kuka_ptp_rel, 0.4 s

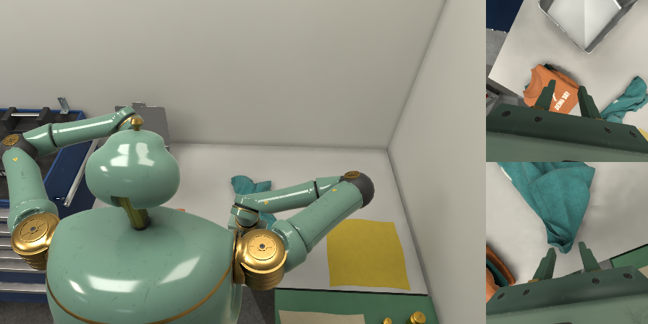R joints 97 50 -120 143 -146 89 -96, 298 -194 87, 9 -2 -100, -19 -98 0, 44. L joints 100 41 -89 111 -124 112 -118, 449 167 219, 0 0 -100, 49 -87 0, 43. Torso joints 327. Base. Camera -321 -246 1131, 67 7 -74, 10 -100 -1

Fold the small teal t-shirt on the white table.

R: PTP_REL {A1 1.45, A2 0.42, A3 0.91, A4 0.80, A5 1.78, A6 0.77, A7 -0.67}
